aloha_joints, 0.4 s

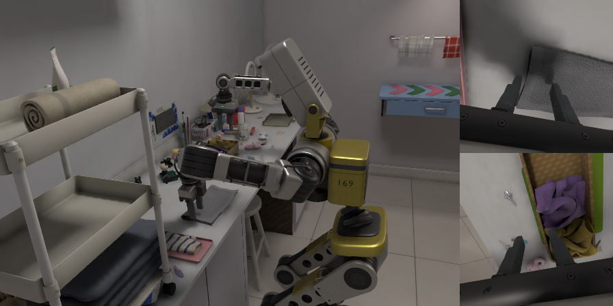R joints 126 49 -118 75 112 -96 -64, 496 -348 933, 0 0 -100, 100 -7 0, 40. L joints 121 39 -126 109 113 -63 56, 419 148 798, 0 -13 -99, -2 -99 13, 46. Torso joints 235. Base. Camera -159 1219 1492, 35 -86 -37, -93 -36 -6
[2.110, 0.683, -2.198, 1.904, 1.968, -1.094, 0.979, 0.42, 2.196, 0.861, -2.055, 1.317, 1.947, -1.680, -1.125, 0.36, 0.235, 0.000, 0.000, 0.000]

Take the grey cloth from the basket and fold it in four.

[2.096, 0.680, -2.202, 1.904, 1.954, -1.083, 0.982, 0.42, 2.197, 0.861, -2.056, 1.320, 1.946, -1.679, -1.123, 0.36, 0.235, 0.000, 0.000, 0.000]
